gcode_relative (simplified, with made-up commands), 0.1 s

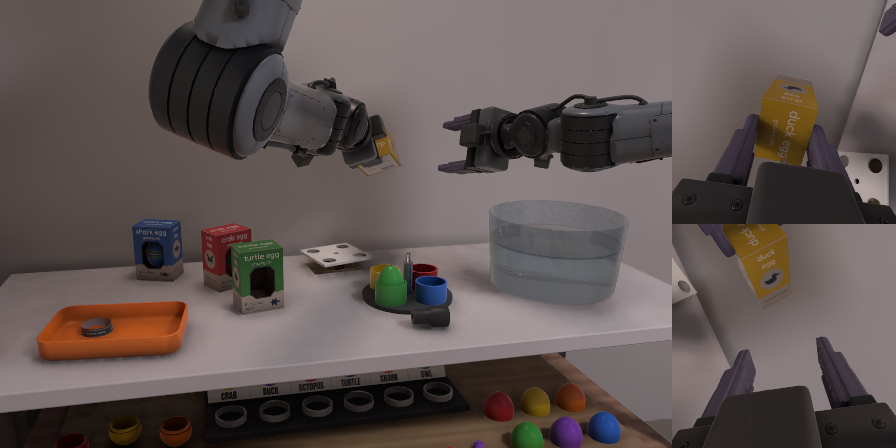R 475 -20 232, 93 28 -23, 29 -20 94, 64. L 508 118 236, 84 -45 -29, -40 -17 -90, 50. Base. Camera -522 402 371, 95 -21 -25, -21 -98 0

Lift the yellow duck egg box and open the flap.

T2 G91 G1 X-1.8 Y-20.2 Z0.1 A4.3 B-3.2 C-3.4 S48.4
